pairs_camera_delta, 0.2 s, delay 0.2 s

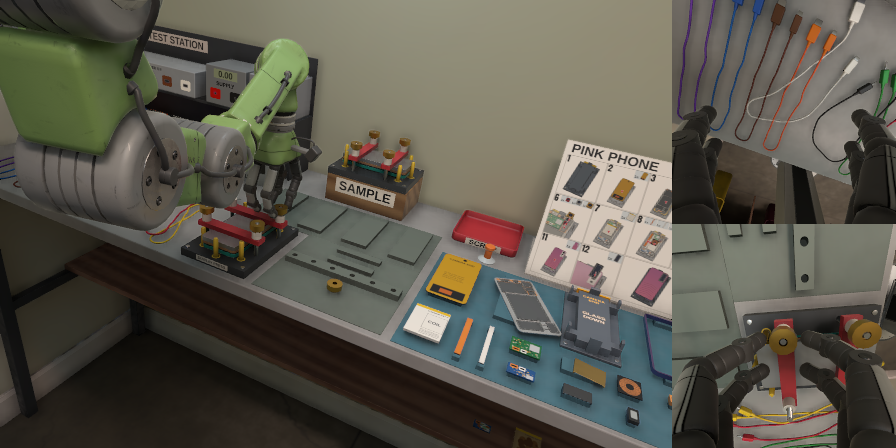R -120 -38 938, -11 88 46, -48 36 -80, 32, tips 18 -24 146, 18 24 147, -18 24 146, -18 -24 147. L -566 -246 1085, -12 88 46, 99 13 1, 126, tips 18 74 147, 18 -74 147, -18 -74 147, -18 74 147. Base. Camera 498, 11 -88 -46

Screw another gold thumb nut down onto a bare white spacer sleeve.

R: position x=-1 y=+8 z=-14 rotation rx=+6.0 ry=-46.5 rz=-24.6 grip=-1 index index_x=+0 index_y=+0 index_z=+0 middle middle_x=+0 middle_y=+0 middle_z=+0 ring ring_x=+0 ring_y=+0 ring_z=+0 | L: position x=+0 y=+0 z=+0 rotation rx=+0.1 ry=+0.0 rz=+0.0 | base forward=+0 left=+0 turn_left=+0.0
